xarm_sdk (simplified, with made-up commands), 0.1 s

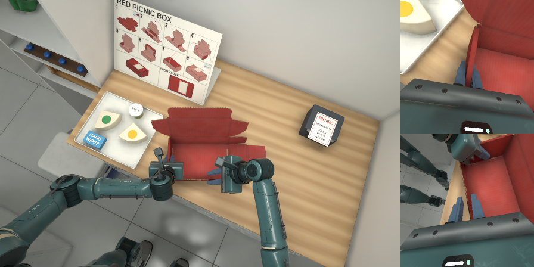R 476 -112 91, -23 57 -79, 92 39 1, 20. L 490 59 29, 57 26 -78, 40 -92 -2, 9. Base. Camera 317 -143 967, 31 14 -94, 41 -91 0
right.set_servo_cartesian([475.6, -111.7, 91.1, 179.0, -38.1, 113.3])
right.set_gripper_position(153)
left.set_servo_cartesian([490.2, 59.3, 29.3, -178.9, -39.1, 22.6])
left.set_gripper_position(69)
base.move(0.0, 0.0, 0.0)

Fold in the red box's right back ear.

right.set_servo_cartesian([475.5, -114.0, 91.0, 181.6, -38.5, 108.7])
left.set_servo_cartesian([487.1, 63.8, 28.3, -178.9, -39.1, 19.6])
left.set_gripper_position(41)
base.move(0.0, -0.2, 0.0)
